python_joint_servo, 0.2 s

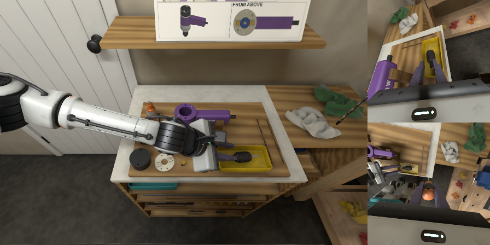R joints 127 64 -96 96 110 -115 -145, 403 -373 391, 0 0 -100, 0 -100 0, 33. L joints 79 17 -109 108 40 -33 25, 398 -148 86, 23 -69 -69, -97 -8 -25, 28. Torso joints 400. Base. Head 0 52. Camera 145 0 562, 62 0 -79, 0 -100 0
right.servo_j([2.220, 1.122, -1.678, 1.671, 1.916, -2.013, -2.529])
right.gripper.move(0.033)
left.servo_j([1.384, 0.297, -1.909, 1.881, 0.699, -0.572, 0.442])
left.gripper.move(0.028)
torso.move(0.400)
base.move(0.000, 0.000, 0.000)
head.move(0.002, 0.908)

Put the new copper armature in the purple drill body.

right.gripper.move(0.000)
left.servo_j([1.486, 0.308, -1.875, 1.958, 0.844, -0.681, 0.486])
head.move(0.002, 0.905)
